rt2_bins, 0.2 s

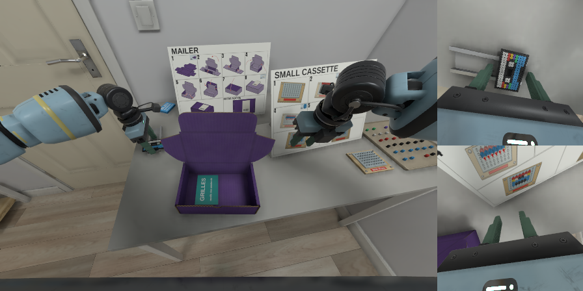R 527 -259 119, 25 -1 -97, 0 -100 1, 38. L 611 259 22, 5 -17 -98, -98 -22 -1, 71. Base. Camera 217 0 450, 67 0 -75, 0 -100 0

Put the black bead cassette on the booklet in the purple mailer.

0 128 128 128 128 128 128 167 127 128 128 128 128 128 99 128 128 128
